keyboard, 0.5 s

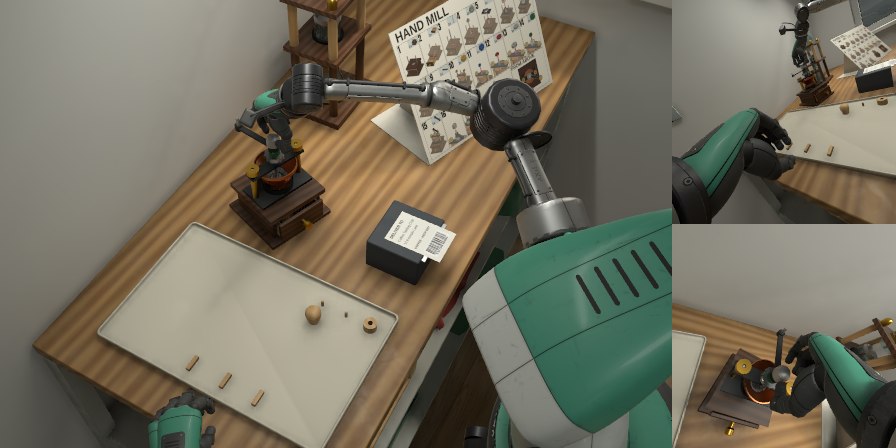R -123 953 967, 0 100 1, -57 -1 82, 19, tips 17 23 106, 17 70 108, 7 43 74, -10 40 65, -22 40 59. L -201 1036 453, 13 83 54, 20 51 -84, 16, tips 15 -32 124, 21 -62 125, 4 -62 125, -13 -63 122, -28 -65 109. Base. Camera 2004, -1 78 63, 100 1 0

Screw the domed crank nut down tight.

R> a2 f1 s1 q56 l1
